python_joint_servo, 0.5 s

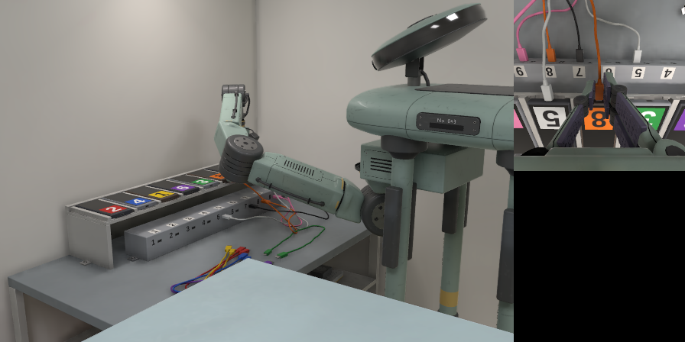R joints -43 108 73 86 -108 -107 -54, 750 -21 149, 0 0 -100, -11 99 0, 12. Torso joints 586. Base. Camera -461 1153 570, 67 -70 -23, -73 -69 -2
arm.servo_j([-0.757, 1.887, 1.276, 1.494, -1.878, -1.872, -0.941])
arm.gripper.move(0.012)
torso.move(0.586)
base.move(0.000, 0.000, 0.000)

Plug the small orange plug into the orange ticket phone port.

arm.servo_j([-0.752, 1.885, 1.277, 1.483, -1.865, -1.870, -0.936])
arm.gripper.move(0.000)
